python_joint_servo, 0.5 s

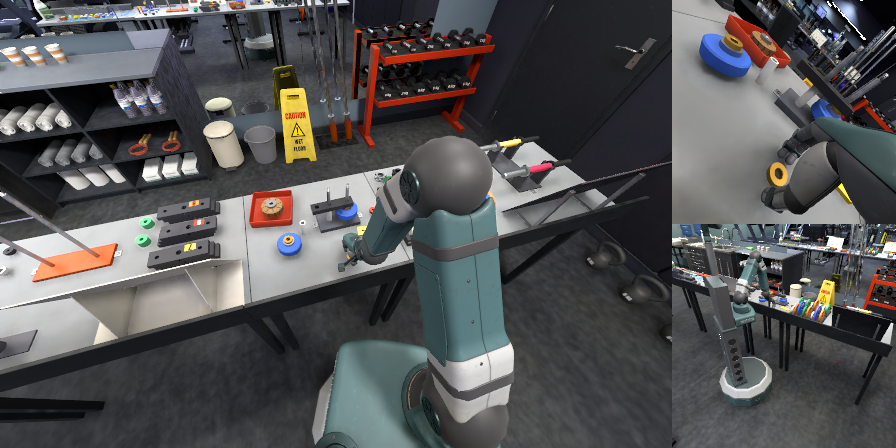R joints -28 34 134 -25 0, 445 222 797, 0 0 -100, 88 47 0, 44, tips 15 17 124, 21 76 125, 4 77 125. Torso joints 599. Base. Head 11 53. Camera 13 187 1543, 60 12 -79, 19 -98 0
arm.servo_j([-0.488, 0.590, 2.339, -0.431, -0.001])
arm.gripper.move(0.044)
arm.move_thumb(0.015, 0.017, 0.124)
arm.move_index(0.021, 0.076, 0.125)
arm.move_middle(0.004, 0.077, 0.125)
torso.move(0.599)
base.move(0.000, 0.000, 0.000)
head.move(0.194, 0.919)

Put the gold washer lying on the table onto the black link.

arm.servo_j([-0.487, 0.601, 2.336, -0.440, -0.001])
arm.gripper.move(0.035)
arm.move_thumb(0.015, 0.022, 0.124)
arm.move_index(0.021, 0.071, 0.125)
arm.move_middle(0.004, 0.073, 0.125)
